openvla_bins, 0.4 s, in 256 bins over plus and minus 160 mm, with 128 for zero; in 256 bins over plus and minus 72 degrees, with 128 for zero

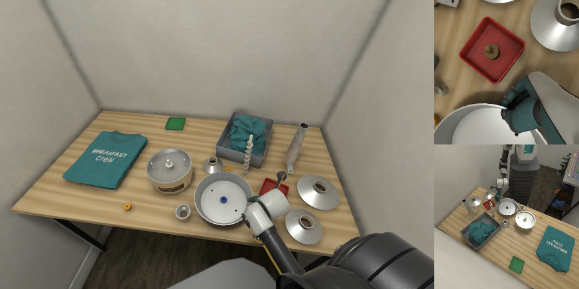R 138 226 760, -55 3 83, 70 56 44, 0, tips 12 42 121, 19 54 123, 3 59 125, -13 58 121, -28 55 109. Base. Head -23 46. Camera 751, 0 -70 -72

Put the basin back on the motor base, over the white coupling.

128 114 114 128 128 128 0 129 128 127 128 128 128 128 128 128 128 127 128 128 128 128 128 128 128 128 128
